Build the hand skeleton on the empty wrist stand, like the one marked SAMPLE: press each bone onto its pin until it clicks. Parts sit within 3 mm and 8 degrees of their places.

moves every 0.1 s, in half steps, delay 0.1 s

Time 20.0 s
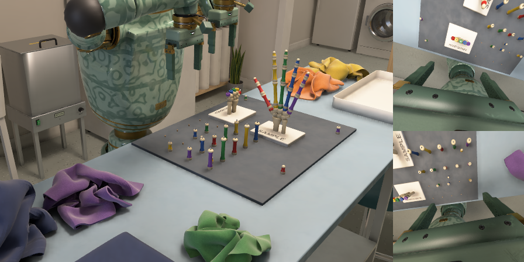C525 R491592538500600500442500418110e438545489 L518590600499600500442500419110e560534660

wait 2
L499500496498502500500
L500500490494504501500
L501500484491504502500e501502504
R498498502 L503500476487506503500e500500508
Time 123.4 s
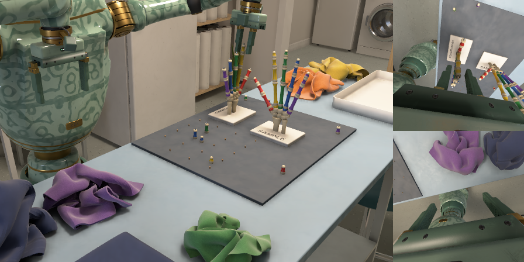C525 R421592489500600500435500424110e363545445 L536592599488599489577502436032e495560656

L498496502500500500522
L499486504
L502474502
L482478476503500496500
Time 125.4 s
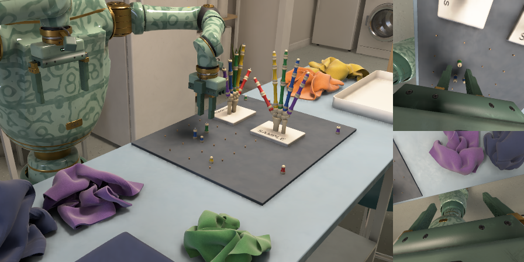C525 R421592489500600500435500424110e363545445 L507633558500600501577501436031e507570630

hold
hold
L502530502498502500497e500504502
L504558503498502500494e500516500
L504558503500500500500
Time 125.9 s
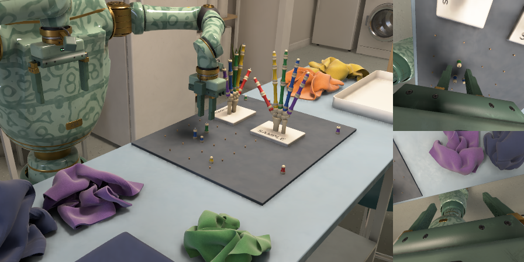C525 R421592489500600500435500424110e363545445 L507638558500600500576500435025e507572630

L502548500
L498526500
hold
hold
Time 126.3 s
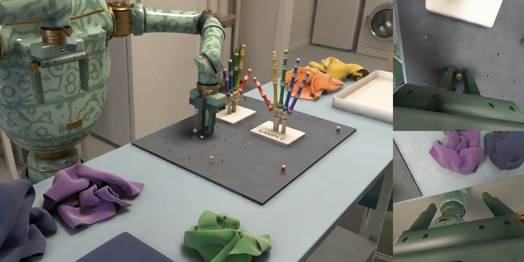C525 R421592489500600500435500424110e363545445 L507646558500600500576500435025e507575629

hold
L500500500500500500475
hold
hold
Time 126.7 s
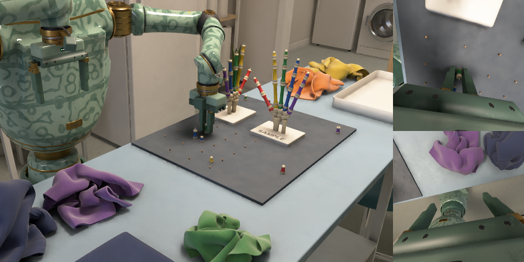C525 R421592489500600500435500424110e363545445 L507646558500600500576500435012e507575629

hold
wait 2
L500480500
L500458502
L501432506
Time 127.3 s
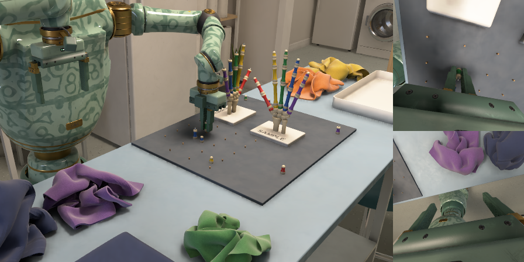C525 R421592489500600500435500424110e363545445 L507642558500600500576500435012e507573630

L506410511
L514400521
L520398531500500500500
L525402540
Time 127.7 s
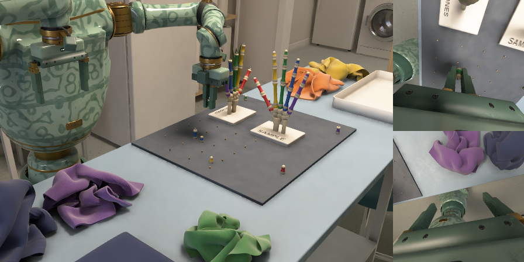C525 R421592489500600500435500424110e363545445 L510621562500600499576499435012e505565636

L530404545
L531404547
L534408552
L539414559
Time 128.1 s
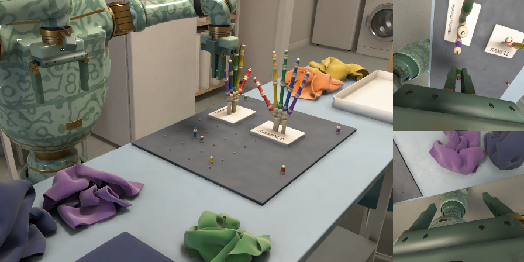C525 R421592489500600500435500424110e363545445 L517600572500600499576499435012e502558643

L542420564
L547432571
L550446574500500502500
L541468561
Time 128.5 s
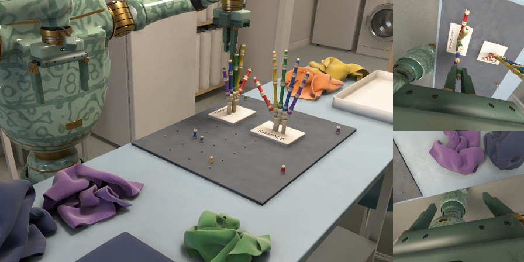C525 R421592489500600500435500424110e363545445 L527585587499600498576499435012e497555650

L530488545
L515498526502498498500
hold
hold
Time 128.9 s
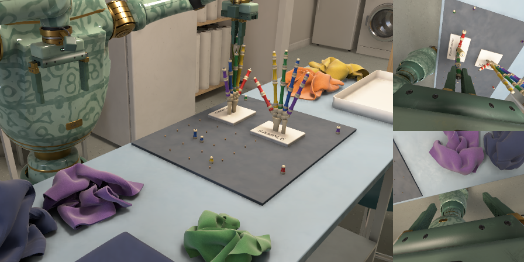C525 R421592489500600500435500424110e363545445 L531583593499600498577500436012e496555652

L500500500
hold
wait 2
L498508498502500502500
L498518498503502505500
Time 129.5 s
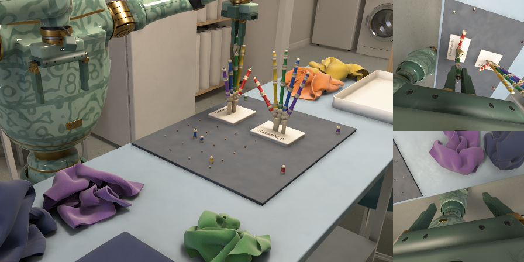C525 R421592489500600500435500424110e363545445 L531584593499600499577500436012e496555652

L498522498501502504500
L498520500
L500518502
L500516502
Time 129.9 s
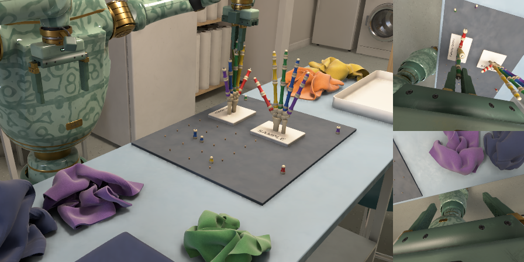C525 R421592489500600500435500424110e363545445 L531589593496600500576502435012e496557652

L498510500
hold
hold
L500500500
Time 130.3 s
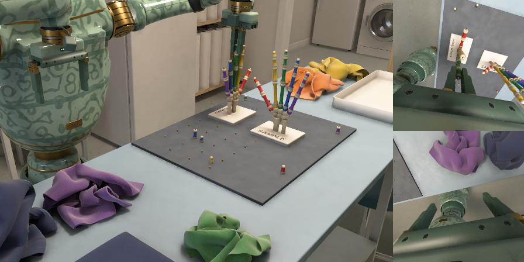C525 R421592489500600500435500424110e363545445 L531590593496600500576503435012e496557653

hold
hold
hold
L500500500500500500519
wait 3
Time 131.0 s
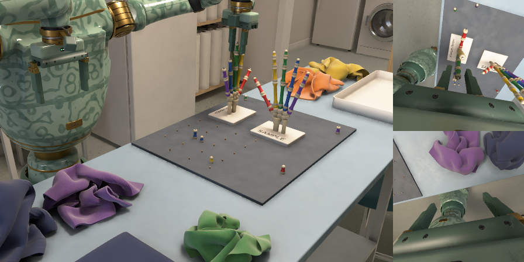C525 R421592489500600500435500424110e363545445 L531590592496600500576503435031e496557652

L498498502500500500522
L500486502
L500474500500498500500
L489488483500492500500
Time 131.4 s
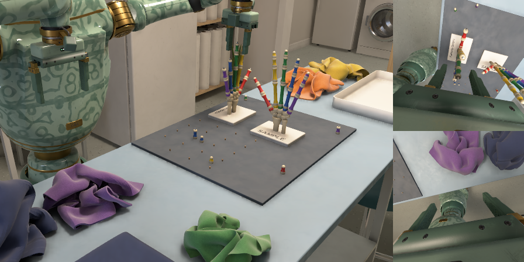C525 R421592489500600500435500424110e363545445 L531587593496600500576503436053e497556652

L474514466500486498495
L463538452500478498500
L458550445500470500497
L455556440498468500500
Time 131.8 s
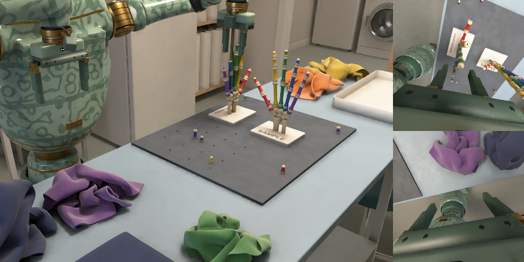C525 R421592489500600500435500424110e363545445 L525593584497600500584502446045e499558648

L454558437498468500496
L454560437498468500500
L454560437498470500497
L454560437498470500500
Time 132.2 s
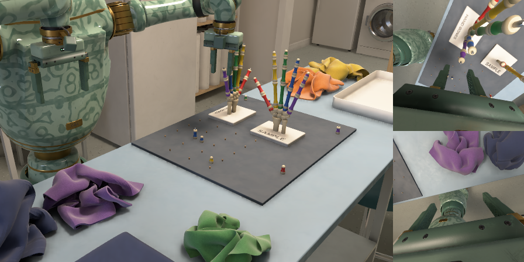C525 R421592489500600500435500424110e363545445 L515606571498600500595502468038e503562641

L455560438500470500497
L455560438500468500500
L455560440498468500496
L458558445498470498500
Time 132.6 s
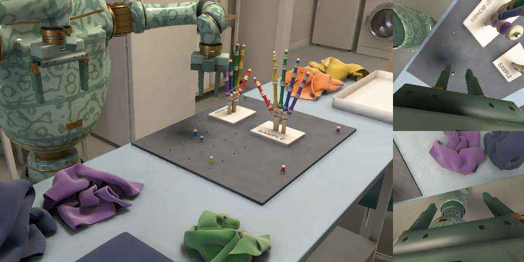C525 R421592489500600500435500424110e363545445 L506620557499600500600501491031e507568629

L463552452500472498500
L473546464498480500500
L482538476498492500500
L490522488
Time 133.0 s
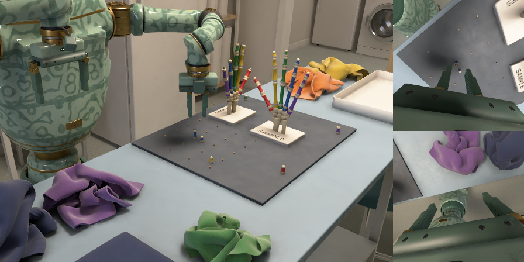C525 R421592489500600500435500424110e363545445 L499631547500600500600500509032e509574619

L496508497
hold
hold
hold
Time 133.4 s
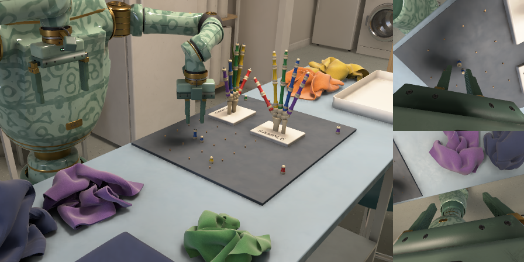C525 R421592489500600500435500424110e363545445 L498633547500600500600500509032e509574619

L500528502500500500497
L501556504500500500493
L501558504
L502546502
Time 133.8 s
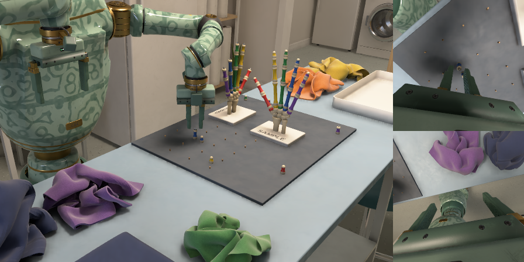C525 R421592489500600500435500424110e363545445 L498641547500600500600500509025e509579619

L500526500
L498506500
hold
hold
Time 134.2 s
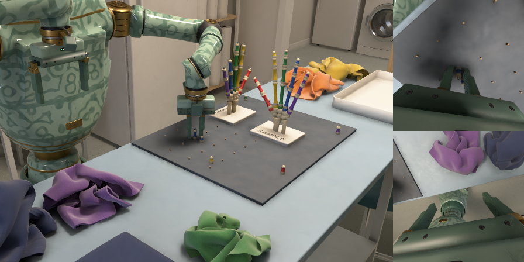C525 R421592489500600500435500424110e363545445 L498646547500600500600500509025e508581619

L500500502500500500475
hold
L500498500
L500498500
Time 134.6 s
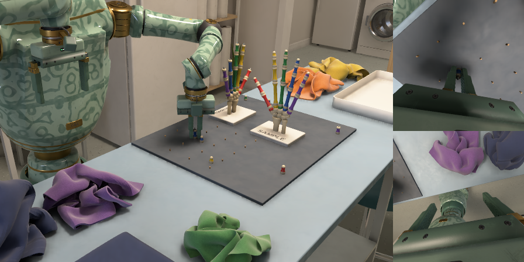C525 R421592489500600500435500424110e363545445 L498646547500600500600500509013e508581619

hold
hold
L500482500
L500462502
L506440511500504500500
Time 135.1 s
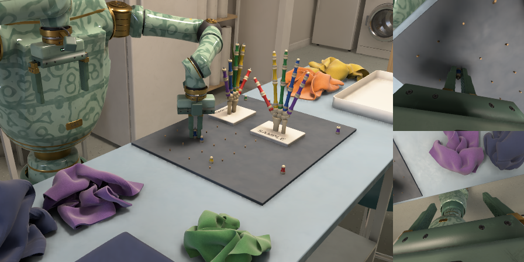C525 R421592489500600500435500424110e363545445 L498642547500600500600500509012e509579619

L512428521502508500500
L520428531504516499500
L525432540505528497500
L531430547507532497500
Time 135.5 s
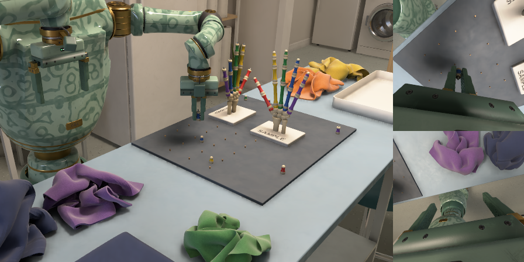C525 R421592489500600500435500424110e363545445 L502628552501600501600499499012e508570626

L536428552507532497500
L537428557506532499500
L537428557509532498500
L537426557509534498500
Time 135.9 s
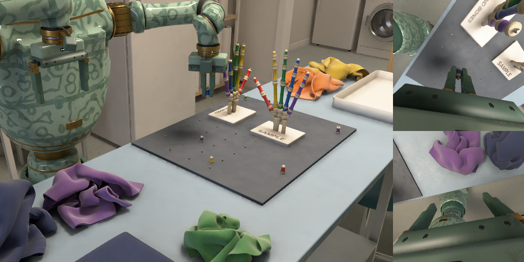C525 R421592489500600500435500424110e363545445 L510613564503600504597499474012e505561635

L538426555507534497500
L540426555507532497500
L538430555509532498500
L533440548509532498500
